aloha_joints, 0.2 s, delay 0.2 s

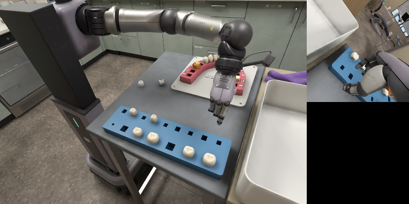R joints 78 62 -91 66 72 -75 52, -71 -688 104, 1 0 -100, -100 -5 -1, 27, tips 13 12 105, 13 66 105, 6 36 62, -8 33 55. Torso joints 775. Base. Camera -428 -746 477, 58 46 -67, 52 -84 -13
[1.364, 1.082, -1.591, 1.145, 1.252, -1.309, 0.910, 0.34, 0.013, 0.012, 0.105, 0.013, 0.066, 0.105, 0.006, 0.036, 0.062, -0.008, 0.033, 0.055, 0.775, 0.000, 0.000, 0.000]

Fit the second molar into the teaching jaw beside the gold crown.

[1.358, 1.361, -1.398, 0.939, 1.137, -1.135, 0.897, 0.34, 0.013, 0.012, 0.105, 0.013, 0.066, 0.105, 0.006, 0.036, 0.062, -0.008, 0.034, 0.054, 0.775, 0.000, 0.000, 0.000]
